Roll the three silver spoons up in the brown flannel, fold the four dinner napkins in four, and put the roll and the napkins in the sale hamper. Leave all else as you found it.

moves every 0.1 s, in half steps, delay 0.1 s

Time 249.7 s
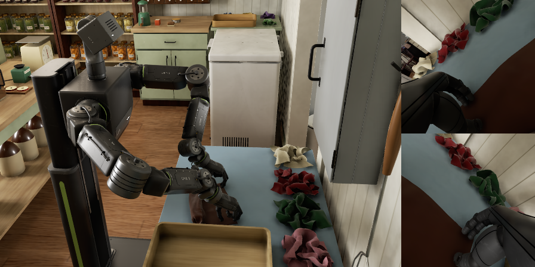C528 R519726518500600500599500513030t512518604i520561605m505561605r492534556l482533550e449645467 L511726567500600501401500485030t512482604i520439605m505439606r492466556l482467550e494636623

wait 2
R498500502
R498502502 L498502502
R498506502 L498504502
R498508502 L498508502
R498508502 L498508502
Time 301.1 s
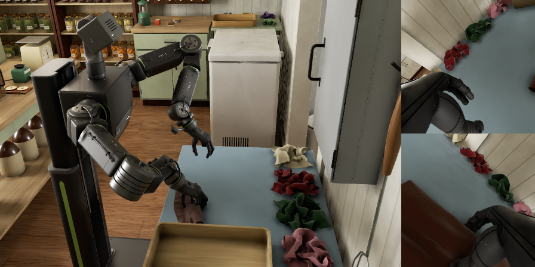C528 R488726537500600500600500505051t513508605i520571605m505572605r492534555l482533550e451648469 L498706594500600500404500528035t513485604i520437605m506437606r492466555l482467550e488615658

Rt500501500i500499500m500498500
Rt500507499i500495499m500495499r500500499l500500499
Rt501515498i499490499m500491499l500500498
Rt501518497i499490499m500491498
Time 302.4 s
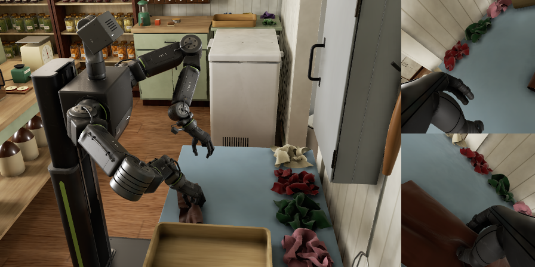C528 R488726537500600500600500505014t513528603i519553604m505554604r492534550l482534545e451648469 L498706594500600500404500528035t513485604i520437605m506437606r492466555l482467550e488615658

Rt501511496i500493498m499494498r499501498l500501499
Rt501509497l500501499
Rm500497499l500501499
R500498502t500505499i499496500m500497500r500501499
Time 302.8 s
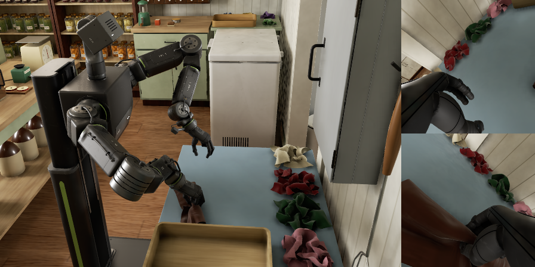C528 R488726537500600500600500505000t514536600i519548603m505549602r491535548l482535544e451648469 L498706594500600500404500528035t513485604i520437605m506437606r492466555l482467550e488615658

Rt500506499l500500499
Ri499495499m500496499r500501499
Rt501508497i499494498m500495498
Ri499493498
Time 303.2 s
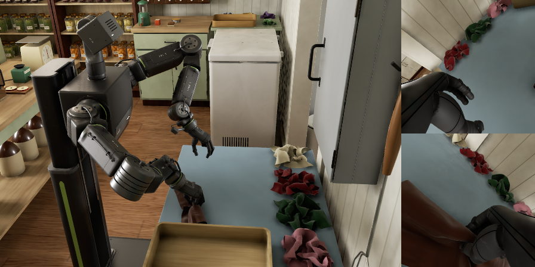C528 R489726537499600500600501505000t514536602i519548604m505548603r491536547l482535543e451648469 L498706594500600500404500528035t513485604i520437605m506437606r492466555l482467550e488615658

Rt501508497
hold
Rt501509497m500494499
Rm500494498
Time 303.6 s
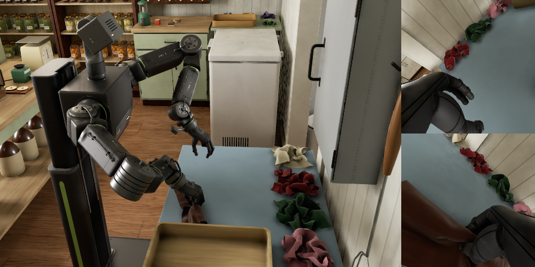C528 R489726537500600500600500505000t514536602i519547605m505547603r491536547l482535543e451648469 L498706594500600500404500528035t513485604i520437605m506437606r492466555l482467550e488615658

Rt501510496i499493497
Ri499492497m499494497
hold
hold
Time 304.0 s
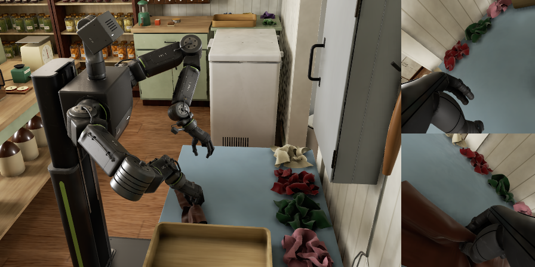C528 R489726537500600500600500505000t514536602i519547605m505547604r491536547l482535543e451648469 L498706594500600500404500528035t513485604i520437605m506437606r492466555l482467550e488615658

R500494500499500496500
R502488500501502492500
R504480501500504488500
R506474501502504486500
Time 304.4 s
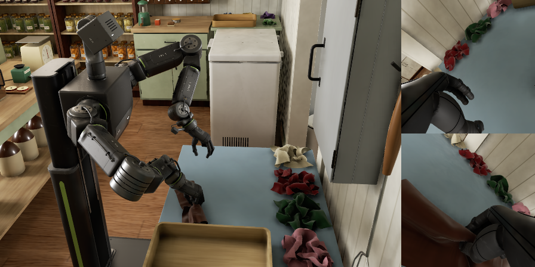C528 R489725537502600500600498505000t514536602i519547605m505547604r491536547l482535543e451648469 L498706594500600500404500528035t513485604i520437605m506437606r492466555l482467550e488615658

R508470501502504482500
R510466501501504480500
R510466501499504480500
R510466501499504480500
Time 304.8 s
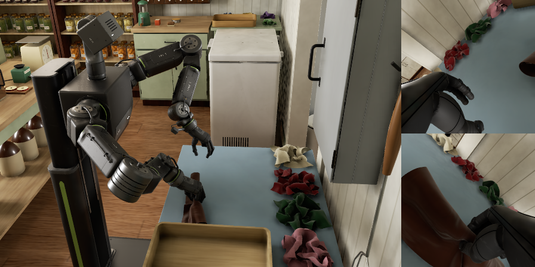C528 R491721537511599501599489503000t514536602i519547605m505546604r491536547l482535543e450649468 L498706594500600500404500528035t513485604i520437605m506437606r492466555l482467550e488615658

R510470501499504480500
R510470501499506480500
R508472501499506480500e502502502
R508472501499506478500e504502503
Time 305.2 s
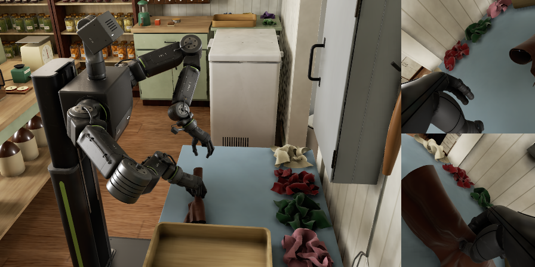C528 R493716537521598500598479500000t514536602i519547605m505546604r491536547l482535543e449649467 L498706594500600500404500528035t513485604i520437605m506437606r492466555l482467550e488615658

R508474501499504478500
R508474503501504478500
R506476503501504478500e488526498
R506478503499504480500e475544493
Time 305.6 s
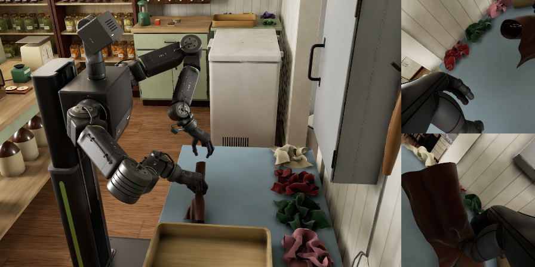C528 R495712537532595500595468498000t514536602i519547605m505546604r491536547l482535543e449650468 L498706594500600500404500528035t513485604i520437605m506437606r492466555l482467550e488615658

R504482501500504482500e464556491
R504486499498502486500e459558491
R502490498e467542492
hold
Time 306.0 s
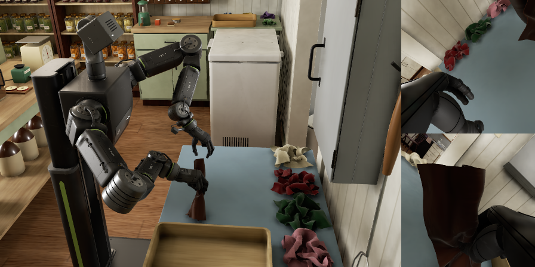C528 R496710537540592499592460496000t514536602i519547605m505545603r491536547l482535543e445657467 L498706594500600500404500528035t513485604i520437605m506437606r492466555l482467550e488615658

hold
hold
hold
hold
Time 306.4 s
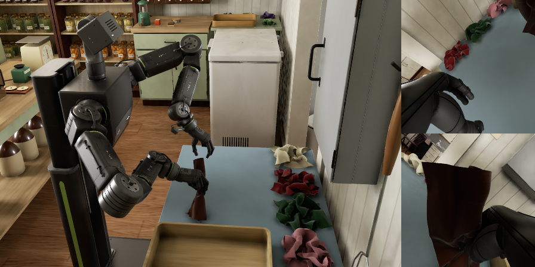C528 R497709537541591499591459497000t514536602i519547605m505545603r491536547l482535543e442660466 L498706594500600500404500528035t513485604i520437605m506437606r492466555l482467550e488615658

R498498500
hold
R499500504e494514503
R499502508e487530506
R498506514e479550511
R498510516500502500500e472562514
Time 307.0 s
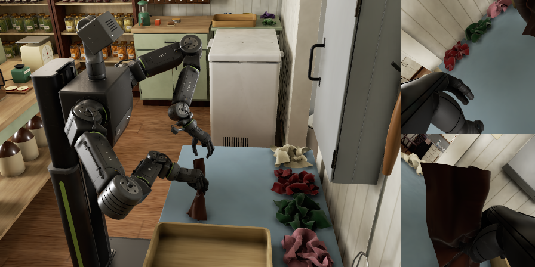C528 R497710538541591498591459497000t514536602i519547605m505545603r491536547l482535543e442661466 L498706594500600500404500528035t513485604i520437605m506437606r492466555l482467550e488615658

R497512521e470568518
R497514521e468568520
R495514521e473560522
R496514519e477552521
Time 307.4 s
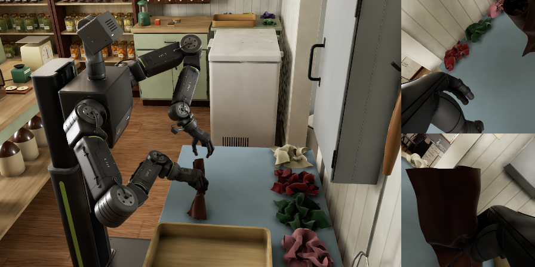C528 R496712541541591498591459496000t514536602i519547605m505545603r491536547l482535543e437671469 L498706594500600500404500528035t513485604i520437605m506437606r492466555l482467550e488615658

R494514517500500500500e480542519
R492516515500500502500e480538519
R490516515e480536517
R486518516500500502500e480536519
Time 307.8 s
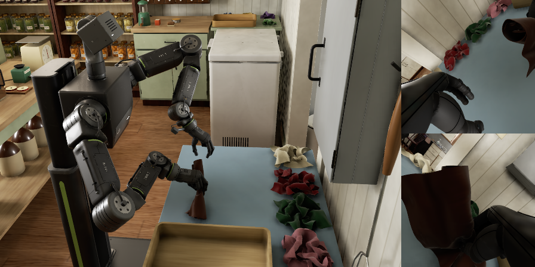C528 R496714543540592498591460496000t514536602i519547605m505545603r491536547l482535543e434678472 L498706594500600500404500528035t513485604i520437605m506437606r492466555l482467550e488615658

R486518514501500504500e482532518
R486518514e482530516
R487514512e486524514
R489512509500500502500e487518512
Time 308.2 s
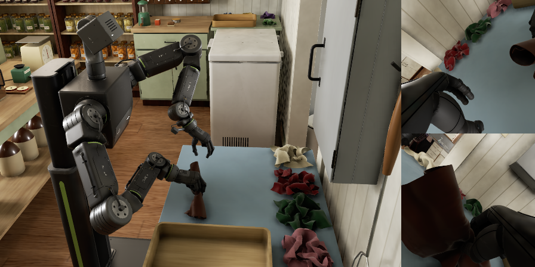C528 R494717545538592499592461496000t514536602i519547605m505545603r491536547l482535543e431683474 L498706594500600500404500528035t513485604i520437605m506437606r492466555l482467550e488615658

hold
hold
R496500503
hold
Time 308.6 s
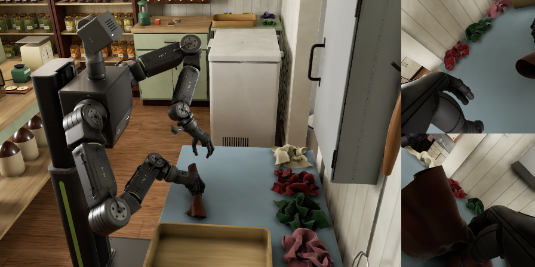C528 R493718546538593498592462496000t514536602i519547605m505545603r491536547l482535543e429685476 L498706594500600500404500528035t513485604i520437605m506437606r492466555l482467550e488615658

hold
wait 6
R505496505500504500500e475536525
R510496503500512500500e444570552
R518498500500520500500e422596581
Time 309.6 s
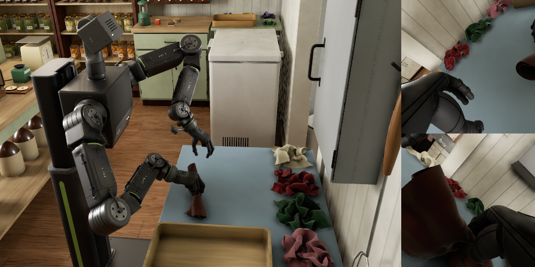C528 R493718546538593499592462495000t514536602i519547605m505545603r491536547l482535543e429686476 L498706594500600500404500528035t513485604i520437605m506437606r492466555l482467550e488615658

R521500493498526500500e416600602
R523502491498530500500e422592617
R523504491498530500500e435578623
R523504493498530500500e449562618
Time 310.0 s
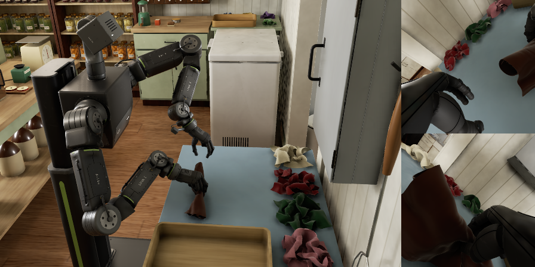C528 R496718547537593495592462486000t514536602i519547605m505545603r491536547l482535543e418701489 L498706594500600500404500528035t513485604i520437605m506437606r492466555l482467550e488615658

R521504493498528500500e464548608
R516502496498522500500e475532588
R512502496500516500500e483522567
R504506499e484514544
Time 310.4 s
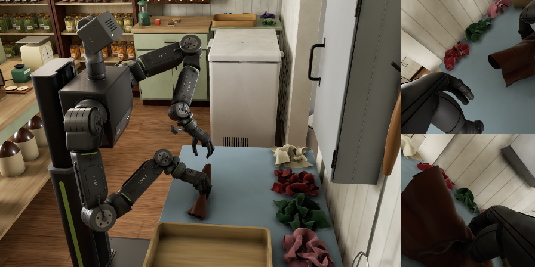C528 R500719546535593489589463473000t514536602i519547605m505545603r491536547l482535543e411709506 L498706594500600500404500528035t513485604i520437605m506437606r492466555l482467550e488615658

R500510502500502500500e482508531
R495514505500498500500e479506521
R493514505500494500500e476504513
R488512504500492500500e473504510
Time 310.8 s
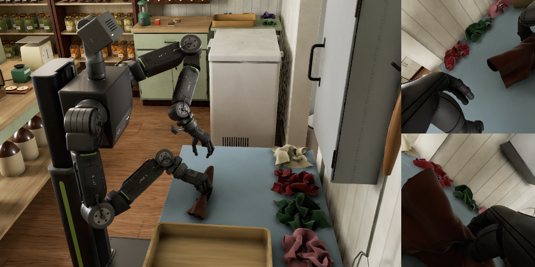C528 R501720546535593488588463470000t514536602i519547605m505545603r491536547l482535543e408711512 L498706594500600500404500528035t513485604i520437605m506437606r492466555l482467550e488615658

R486510502500490498500e471502506
R484508502500490498500e470500504
R482506502500488498500e470500502
R480506503500488500500e470498502
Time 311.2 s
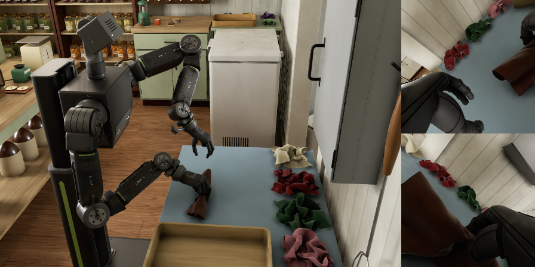C528 R499722546536593490589463474000t514536602i519547605m505545603r491536547l482535543e404711513 L498706594500600500404500528035t513485604i520437605m506437606r492466555l482467550e488615658

R480504503500488500500e470498500
R480504503500488500500e473496495
R480504503500488500500
R480506503500488500500
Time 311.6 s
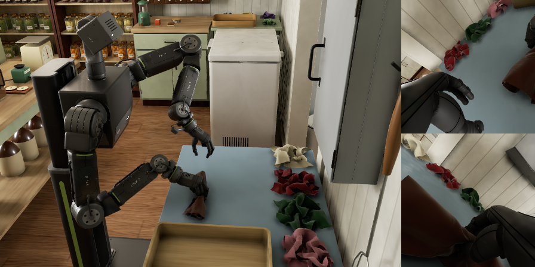C528 R496723547536593492591463480000t514536602i519547605m505545603r491536547l482535543e399711513 L498706594500600500404500528035t513485604i520437605m506437606r492466555l482467550e488615658

R480506503500490502500
R480506503500490502500
R480506503501490504500
R480506503501490504500
